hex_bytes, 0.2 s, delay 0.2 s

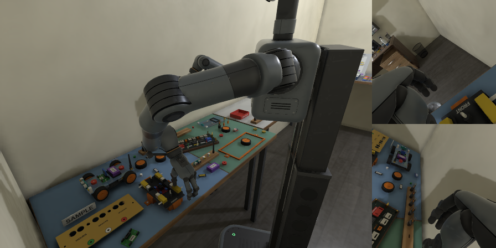R -13 363 1169, 1 100 0, -96 0 -27, 27, tips 17 25 123, 25 69 125, 6 69 125, -13 40 67. L -31 567 612, -1 100 2, -70 -2 71, 76, tips 17 2 123, 28 -90 125, 6 -90 124, -13 -41 66. Base. Camera 632, -1 42 91, 100 4 0

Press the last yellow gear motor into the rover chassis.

800800800800800800B878008008008008008008008008008008008008007ED8428008008005C08077E07FF800800800800800800800800800800800800
